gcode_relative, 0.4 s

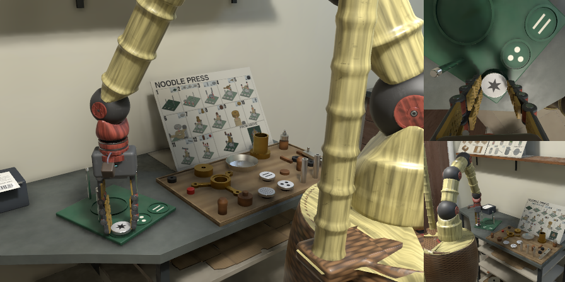R 446 395 844, -1 -1 -100, -32 -95 1, 45. Base. Camera -429 566 1372, 85 -39 -35, -41 -91 1

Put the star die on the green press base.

G91 G1 X0.2 Y-0.3 Z-5.3 A0.0 B0.0 C0.0 S35.6
